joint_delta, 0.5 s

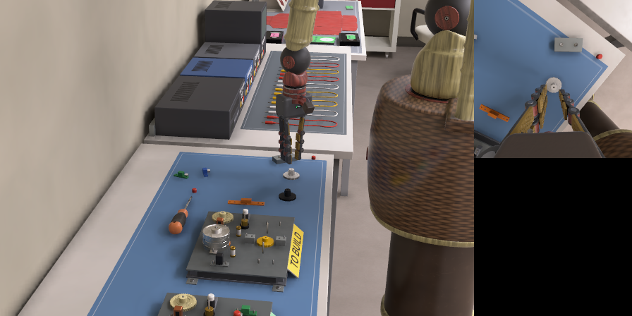R joints 9 20 52 101 3 8 31, 426 -64 74, 0 1 -100, -68 -73 0, 27. Torso joints 435. Base. Camera -22 1661 847, 31 -86 -41, -94 -34 0

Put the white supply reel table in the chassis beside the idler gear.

R505521507484473485527500 B500500500
